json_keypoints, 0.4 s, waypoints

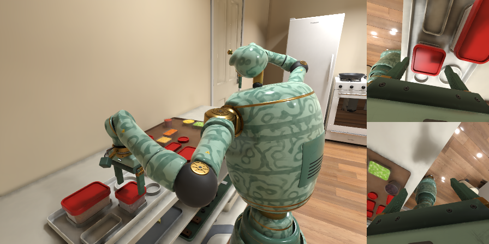R 412 -369 273, 1 0 -100, -42 -91 0, 110. L 205 545 85, 1 0 -100, 95 31 1, 90. Base. Camera -345 727 484, 76 -57 -33, -61 -79 -5
{"right": {"points": [410.5, -368.4, 393.4, 438.9, -309.6, 273.6, 384.5, -427.7, 273.2]}, "left": {"points": [204.1, 544.6, 205.0, 257.6, 561.9, 85.6, 153.0, 528.0, 84.5]}, "base": [0.0, 0.0, 0.000]}

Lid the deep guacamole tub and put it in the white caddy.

{"right": {"points": [410.6, -368.7, 393.3, 439.0, -309.8, 273.4, 384.6, -427.9, 273.1]}, "left": {"points": [301.8, 418.3, 206.6, 346.5, 433.6, 86.9, 258.6, 403.5, 86.3]}, "base": [-0.1, 0.1, 0.000]}
